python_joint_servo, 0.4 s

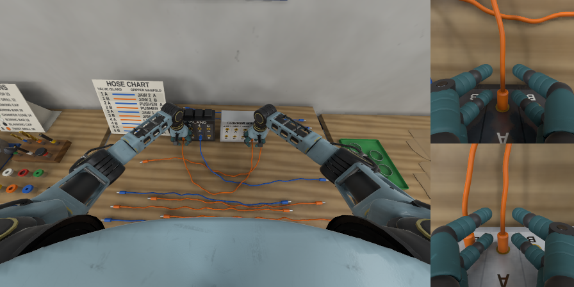R joints 44 30 -61 72 52 -79 -53, 514 -199 918, 1 0 -100, 3 100 0, 23, tips 19 -19 131, 19 19 131, -19 20 131, -19 -20 131. L joints 41 23 -54 68 45 -83 -58, 523 173 916, 1 0 -100, 2 100 0, 23, tips 19 20 131, 19 -19 130, -19 -20 131, -19 20 131. Torso joints 891. Base. Head 0 60. Camera 122 0 1574, 50 0 -86, 0 -100 0
right.servo_j([0.768, 0.525, -1.070, 1.265, 0.905, -1.386, -0.923])
right.gripper.move(0.023)
right.move_thumb(0.019, -0.019, 0.131)
right.move_index(0.019, 0.019, 0.131)
right.move_middle(-0.019, 0.020, 0.131)
right.move_ring(-0.019, -0.020, 0.131)
left.servo_j([0.723, 0.394, -0.941, 1.181, 0.780, -1.442, -1.013])
left.gripper.move(0.023)
left.move_thumb(0.019, 0.020, 0.131)
left.move_index(0.019, -0.019, 0.130)
left.move_middle(-0.019, -0.020, 0.131)
left.move_ring(-0.019, 0.020, 0.131)
torso.move(0.891)
base.move(0.000, 0.000, 0.000)
head.move(0.002, 1.039)

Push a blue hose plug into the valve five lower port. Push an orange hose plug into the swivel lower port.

right.servo_j([0.752, 0.587, -1.051, 1.404, 0.912, -1.446, -0.835])
right.move_middle(-0.019, 0.019, 0.131)
right.move_ring(-0.019, -0.019, 0.131)
left.servo_j([0.701, 0.446, -0.923, 1.310, 0.787, -1.505, -0.943])
left.move_index(0.019, -0.019, 0.131)
left.move_middle(-0.019, -0.019, 0.131)
left.move_ring(-0.019, 0.019, 0.131)
